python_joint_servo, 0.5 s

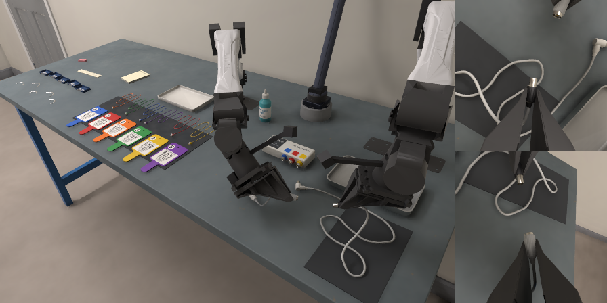R joints 39 47 75 16 58 108, 445 169 867, 12 76 -63, 80 31 52, 12. L joints -11 10 108 60 74 110, 402 276 875, 7 -27 -96, -87 -49 7, 12. Camera 912 436 1387, -59 -55 -59, -64 76 -7
right.servo_j([0.677, 0.821, 1.314, 0.274, 1.021, 1.877])
right.gripper.move(0.012)
left.servo_j([-0.186, 0.183, 1.884, 1.053, 1.289, 1.913])
left.gripper.move(0.012)

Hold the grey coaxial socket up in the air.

right.servo_j([0.687, 0.829, 1.271, 0.305, 1.056, 1.892])
right.gripper.move(0.011)
left.servo_j([-0.195, 0.173, 1.883, 1.077, 1.280, 1.847])
